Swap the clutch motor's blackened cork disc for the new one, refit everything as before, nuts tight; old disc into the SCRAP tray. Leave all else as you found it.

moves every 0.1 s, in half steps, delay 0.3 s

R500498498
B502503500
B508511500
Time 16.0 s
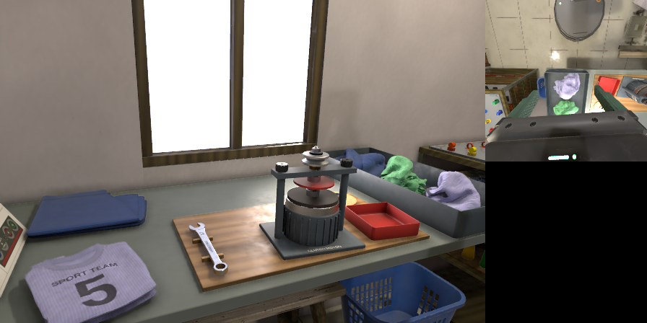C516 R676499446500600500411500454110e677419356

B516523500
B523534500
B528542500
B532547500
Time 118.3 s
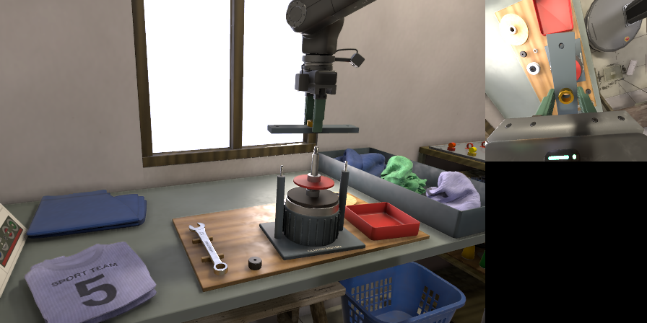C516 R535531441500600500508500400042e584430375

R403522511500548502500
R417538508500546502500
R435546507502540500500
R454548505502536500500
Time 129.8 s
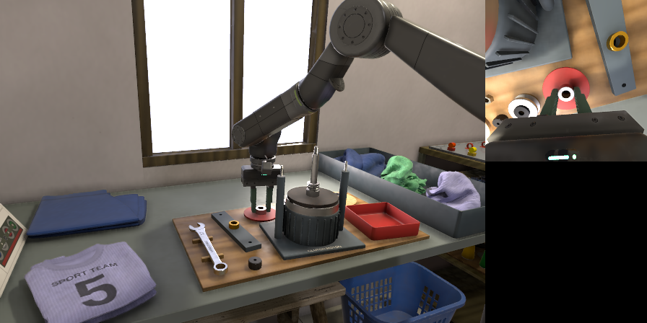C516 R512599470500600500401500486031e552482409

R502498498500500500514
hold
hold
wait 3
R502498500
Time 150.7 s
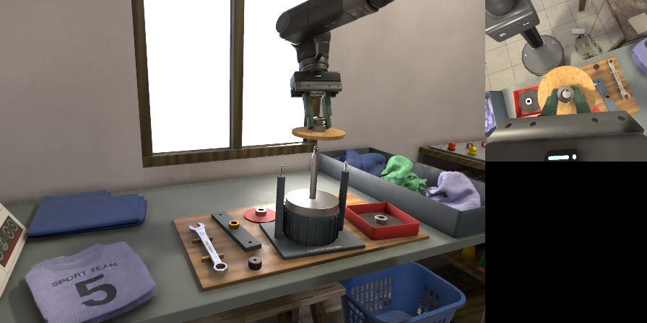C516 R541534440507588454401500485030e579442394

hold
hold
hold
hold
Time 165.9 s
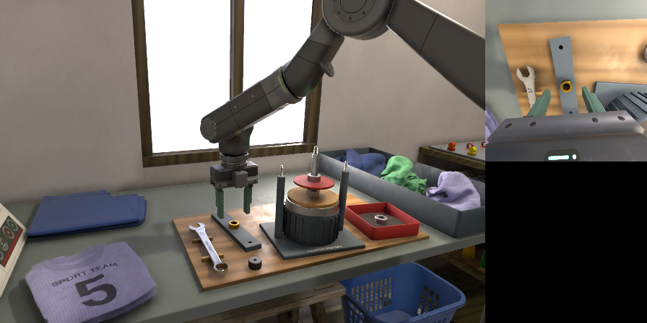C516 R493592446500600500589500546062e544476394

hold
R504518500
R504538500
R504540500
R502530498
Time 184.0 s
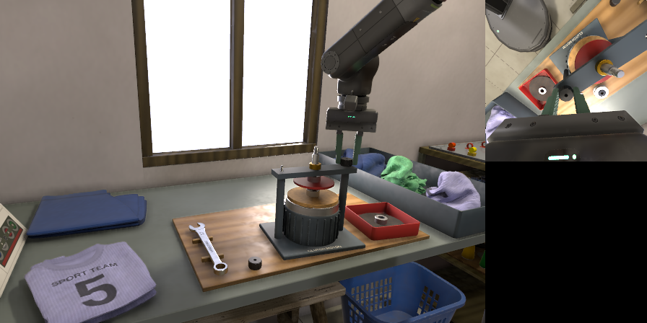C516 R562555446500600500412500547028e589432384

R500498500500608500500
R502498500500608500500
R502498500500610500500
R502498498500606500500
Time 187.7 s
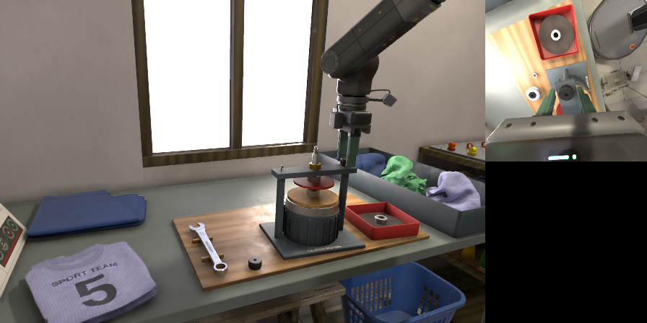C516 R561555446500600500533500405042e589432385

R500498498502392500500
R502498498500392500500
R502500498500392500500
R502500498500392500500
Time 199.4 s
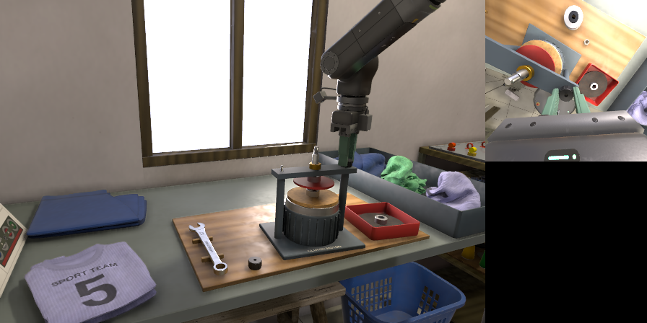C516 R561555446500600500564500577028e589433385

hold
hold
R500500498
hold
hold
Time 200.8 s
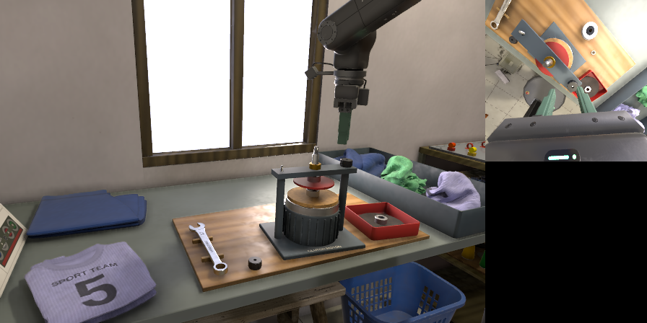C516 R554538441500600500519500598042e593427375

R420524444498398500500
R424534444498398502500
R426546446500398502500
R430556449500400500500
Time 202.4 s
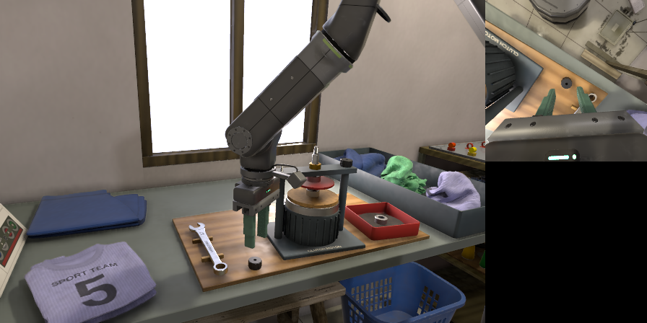C516 R506591407500600500456500410042e547456372

hold
hold
hold
R504514500
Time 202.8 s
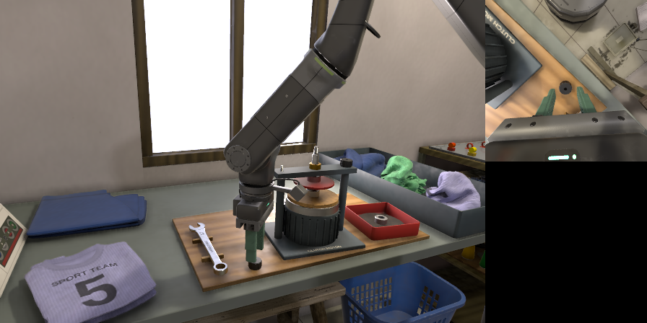C516 R505594407501600500466500406042e545459373

R504530502
R502530502
R502520500
R502510498
hold
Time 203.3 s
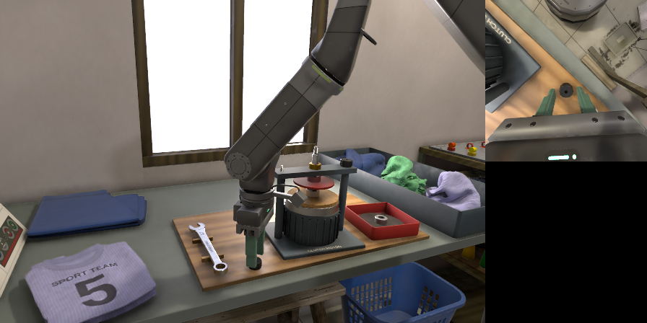C516 R505599407501600500466500406042e543461374

hold
R504498498500500502460
R504498498500500502460
R502498500500500500460
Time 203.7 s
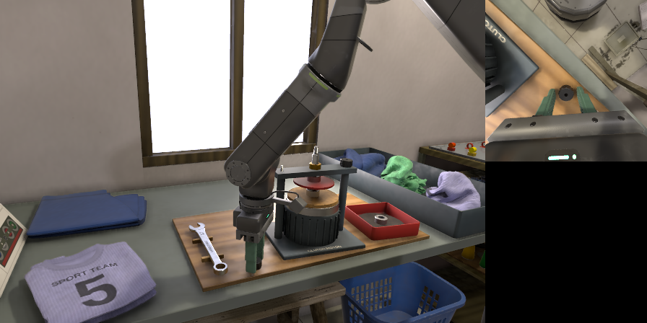C516 R505601407500600500466500406042e542463374

R500498500500500500471
hold
hold
hold
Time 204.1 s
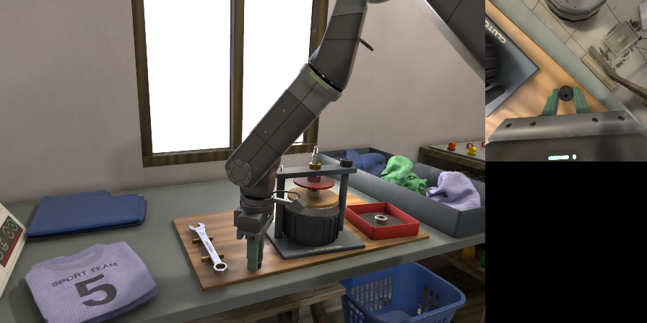C516 R505601407500600500466500406028e542463374

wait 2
R504474500500482500500
R504450500500460500500
R504430502500432500500
R506420504500410500500
R507414511500400500500
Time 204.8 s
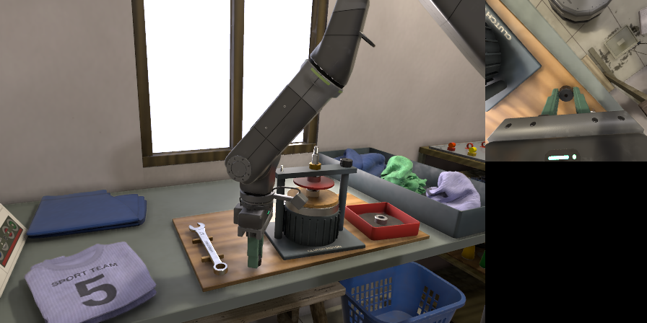C516 R506596407500600500480500402028e545459373

R509416513500398500500
R513416519500396500500
R516416525500396500500
R520418532500398500500
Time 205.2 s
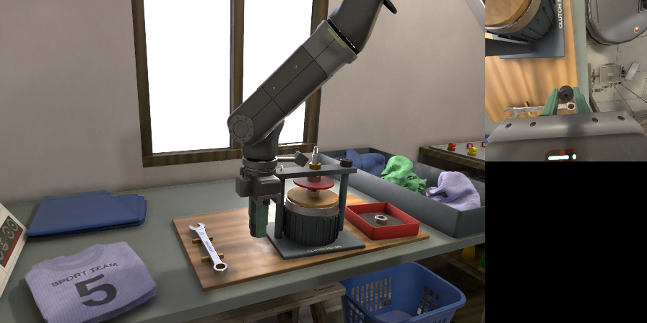C516 R506580409500600500541500409028e551451372

R523420538502398500500
R529424546502396500500
R532430553500396500500
R536438561500398500500
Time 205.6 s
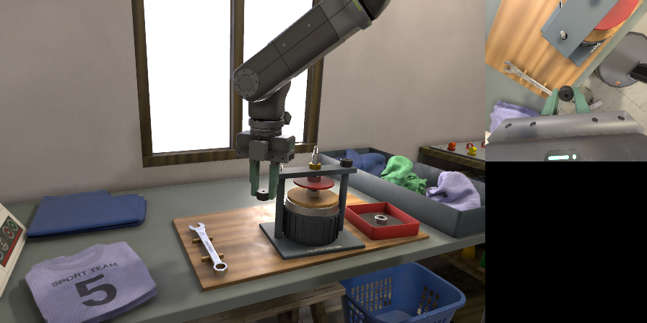C516 R510560416500600500596500474028e564440371

R539448563500402500500
R534464553500422500500
R525478540500444500500
R514488521500470500500
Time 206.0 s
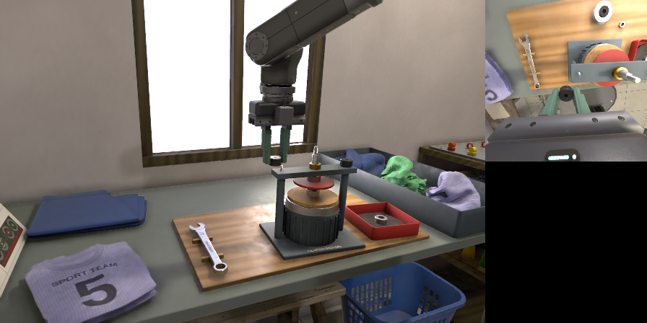C516 R518546429500600500588500548028e572436374

hold
hold
hold
R500520498
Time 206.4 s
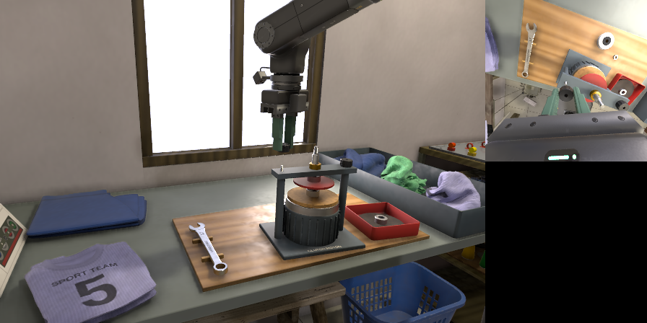C516 R521543435500600499572501569028e574436377

R500542498
R500544498
R500532498
R502524498
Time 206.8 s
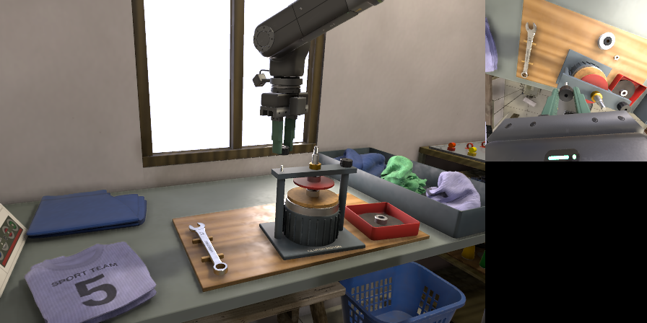C516 R521548434500600499572501569028e572438378

R502520498
R502520498500500500500
hold
hold
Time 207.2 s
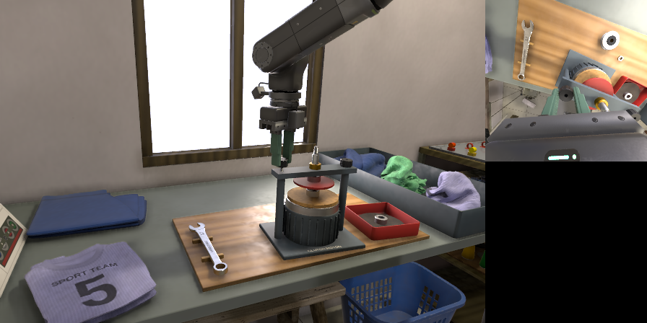C516 R521554434500600500572500569028e570440380

R500502498500530500500
R500502498500562500500
R500502498500586500500
R500502498500602500500
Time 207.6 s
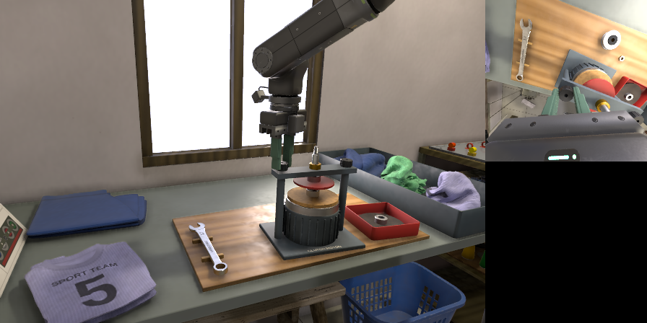C516 R521555435500600500578500562028e570440380

R500502498500608500500
R500502498500610500500
R500502498500610500500
R498502498500610500500
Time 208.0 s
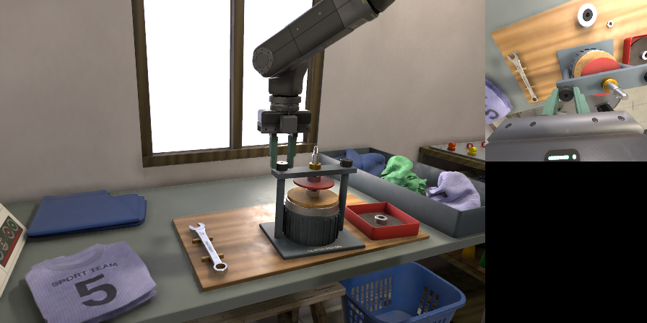C516 R521555435500600500600500506028e570440380

R498502498500610500500
R498502498500610500500
R498502498500610500500
R498502498500610500500
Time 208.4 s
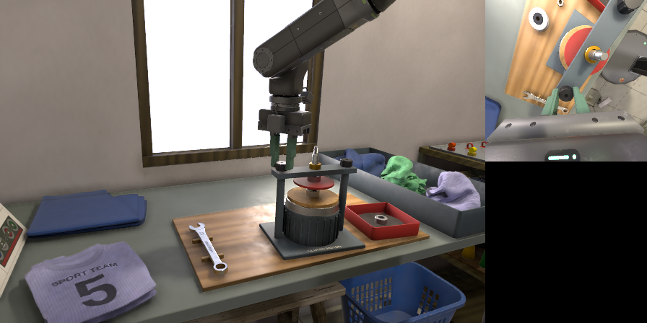C516 R521555434500600500565500424028e570440380

R498502498500610500500
R498502500500612500500
R498500500500612500500
R498500500500610500500
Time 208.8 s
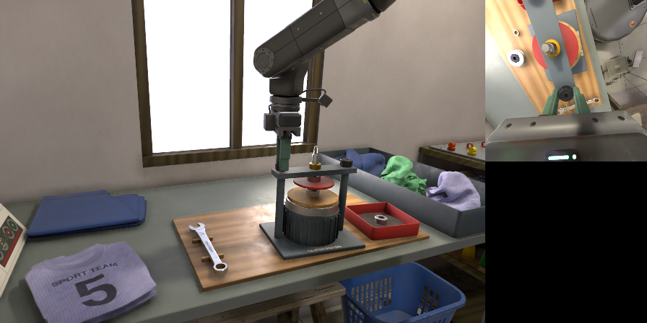C516 R521555434500600500488500401028e570440379

R498500500500610500500
R498500500500610500500
R498500500500610500500
R498500500500610500500
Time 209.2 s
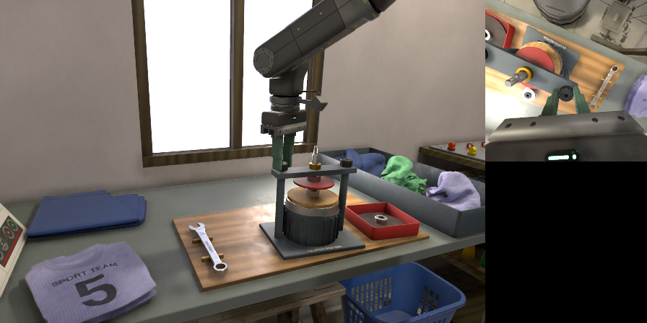C516 R521555434500600500425500434028e570440379

R500500500500610500500
R500500500500610500500
R500500500500610500500
R500500500500610500500
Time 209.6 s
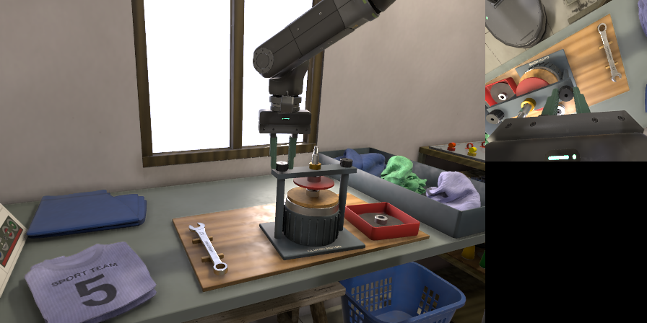C516 R521555434500600500402500521028e570440379

R500500500500610500500
R500500500500610500500
R500500500500612500500
R502500500500608500500
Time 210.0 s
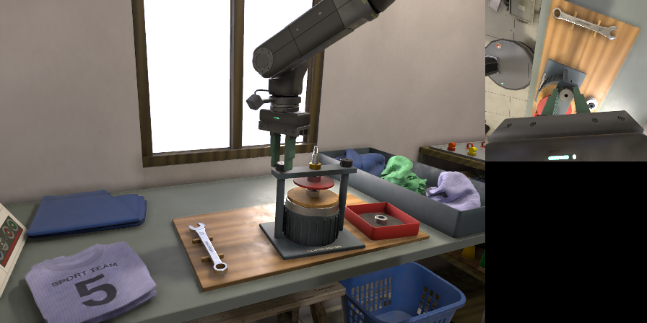C516 R521555434500600500449500586028e570440379

R502500500500594500500
R502498498500576500500
R502498498500544500500
hold
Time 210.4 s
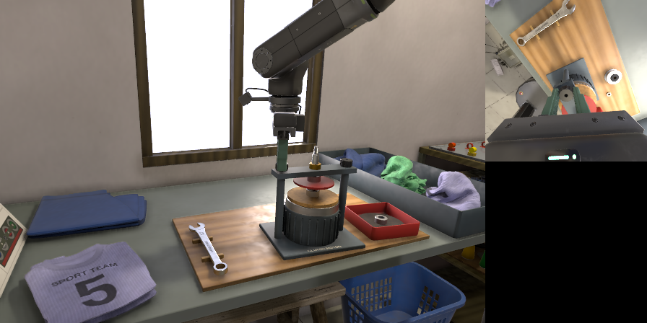C516 R521555434500600500524500597028e570440380

hold
R502498498500498500513
R502498498500494500500
R502498498500484500500
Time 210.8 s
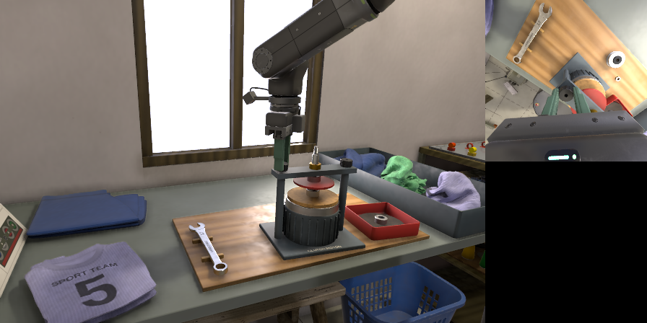C516 R521555434500600500542500591028e570440379

R502498498500468500500
R502498498500436500500
R502500500500406500500
R502500500500394500500
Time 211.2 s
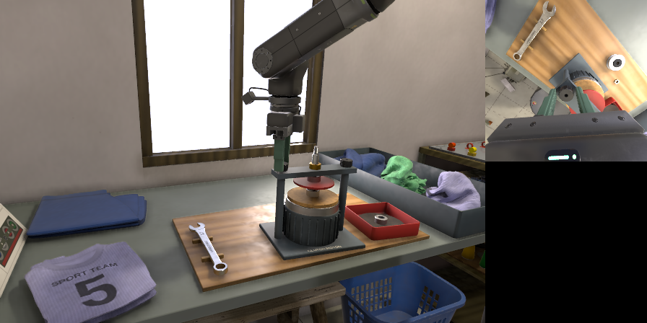C516 R521555434500600500529500596041e570440379

R502498500500392500500
R502498498500392500500
R502498498500392500500
R502498500500392500500
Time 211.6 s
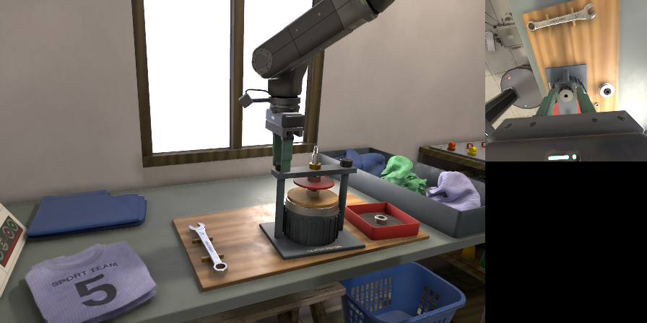C516 R520555434500600500455500590041e570440379

R502498500500392500500
R502498500500392500500
R502498498500392500500
R502498498500392500500
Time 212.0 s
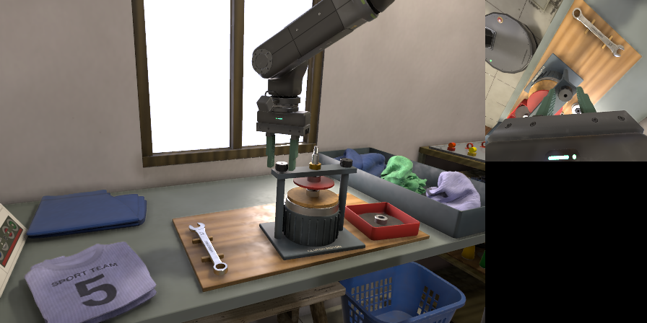C516 R520555434500600500404500528041e570440379

R502498498500392500500
R504498500500392500500
R504498500500392500500
R502500498500392500500
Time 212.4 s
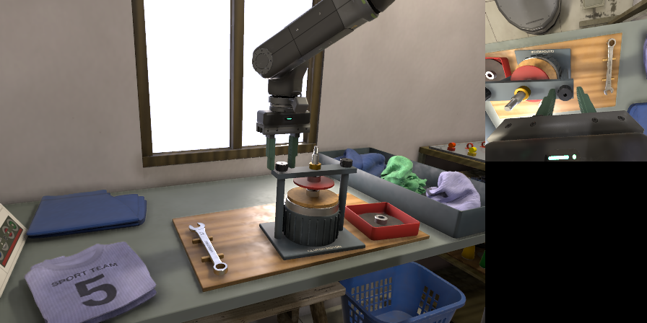C516 R520555434500600501414500449041e570440379

R502500498500392500500
R502498498500392500500
R502498500500392500500
R502498500500392500500
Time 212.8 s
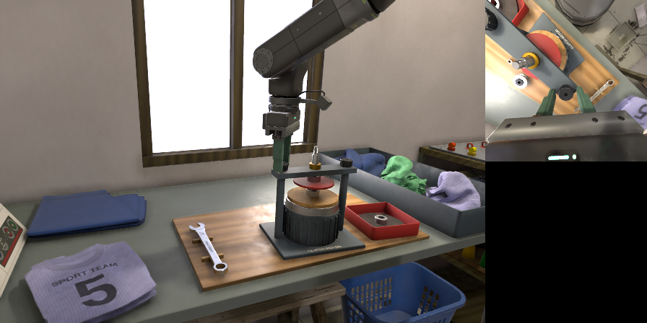C516 R520555434500600500479500402041e570440379

R502498498500392500500
R502498498500392500500
R502498498502392500500
R502498500502392500500
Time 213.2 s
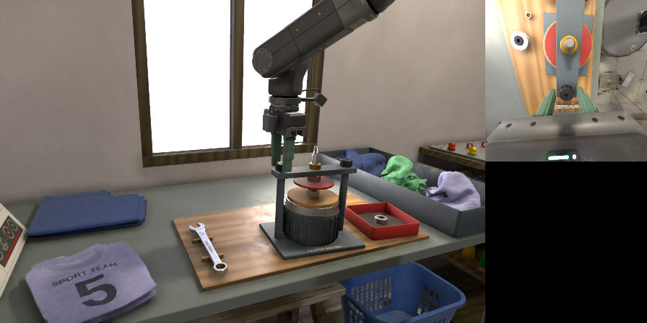C516 R520555434500600500557500418041e570440380

R502498500500392500500
R502498498500392500500
R502498498500392500500
R502498498500390500500
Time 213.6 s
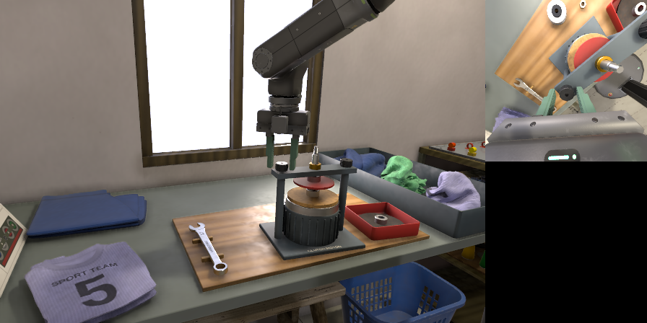C516 R520555434500600500599500486041e570440379

R502500500500398500460
R502498500500436500500
hold
hold
